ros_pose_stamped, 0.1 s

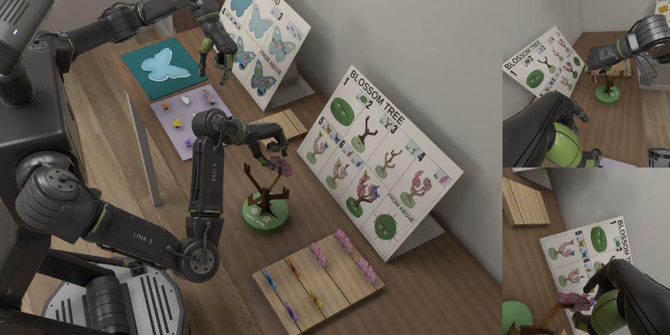R 548 -120 169, 38 -40 -83, 86 50 15, 19, tips 15 23 124, 15 71 125, 7 43 72, -10 41 65, -21 39 59. L 463 136 253, -37 -29 -88, -65 76 3, 29, tips 15 -17 124, 15 -77 126, 6 -43 74, -10 -40 66, -21 -39 59. Base. Camera 207 -916 1144, 21 62 -76, 94 -33 0
right_pose: {position: {x: 0.5482, y: -0.1200, z: 0.1695}, orientation: {x: 0.495, y: 0.819, z: -0.078, w: 0.279}}
right_gripper: {position: 0.0191}
right_thumb: {thumb_x: 0.0149, thumb_y: 0.0230, thumb_z: 0.1243}
right_index: {index_x: 0.0148, index_y: 0.0708, index_z: 0.1252}
right_middle: {middle_x: 0.0066, middle_y: 0.0435, middle_z: 0.0723}
right_ring: {ring_x: -0.0102, ring_y: 0.0409, ring_z: 0.0649}
right_little: {little_x: -0.0212, little_y: 0.0388, little_z: 0.0587}
left_pose: {position: {x: 0.4628, y: 0.1356, z: 0.2534}, orientation: {x: 0.341, y: -0.908, z: 0.071, w: 0.233}}
left_gripper: {position: 0.0287}
left_thumb: {thumb_x: 0.0152, thumb_y: -0.0166, thumb_z: 0.1243}
left_index: {index_x: 0.0154, index_y: -0.0771, index_z: 0.1256}
left_middle: {middle_x: 0.0063, middle_y: -0.0434, middle_z: 0.0740}
left_ring: {ring_x: -0.0100, ring_y: -0.0405, ring_z: 0.0658}
left_little: {little_x: -0.0215, little_y: -0.0389, little_z: 0.0594}
base: {forward: 0.0000, left: 0.0000, turn_left: 0.000}

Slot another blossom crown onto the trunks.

right_pose: {position: {x: 0.5456, y: -0.1190, z: 0.1866}, orientation: {x: 0.499, y: 0.817, z: -0.079, w: 0.278}}
right_gripper: {position: 0.0192}
right_thumb: {thumb_x: 0.0147, thumb_y: 0.0226, thumb_z: 0.1246}
right_index: {index_x: 0.0146, index_y: 0.0706, index_z: 0.1251}
right_middle: {middle_x: 0.0066, middle_y: 0.0436, middle_z: 0.0736}
right_ring: {ring_x: -0.0102, ring_y: 0.0399, ring_z: 0.0658}
right_little: {little_x: -0.0208, little_y: 0.0389, little_z: 0.0587}
left_pose: {position: {x: 0.4628, y: 0.1357, z: 0.2534}, orientation: {x: 0.341, y: -0.908, z: 0.071, w: 0.232}}
left_gripper: {position: 0.0289}
left_thumb: {thumb_x: 0.0151, thumb_y: -0.0166, thumb_z: 0.1244}
left_index: {index_x: 0.0153, index_y: -0.0773, index_z: 0.1255}
left_middle: {middle_x: 0.0063, middle_y: -0.0434, middle_z: 0.0739}
left_ring: {ring_x: -0.0101, ring_y: -0.0404, ring_z: 0.0658}
left_little: {little_x: -0.0210, little_y: -0.0390, little_z: 0.0592}
